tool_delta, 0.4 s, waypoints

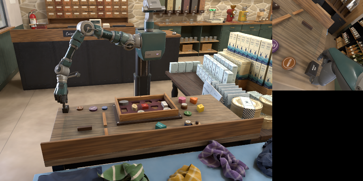R -457 645 1246, 0 100 0, 10 0 -100, 40, tips 15 8 124, 15 84 125, 6 44 74, -10 41 66, -21 39 60. Base. Camera 699, 0 40 92, 100 -1 0

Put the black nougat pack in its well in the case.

R500499518500499500476t500508500i500488500m500500499l500500500 B499500500
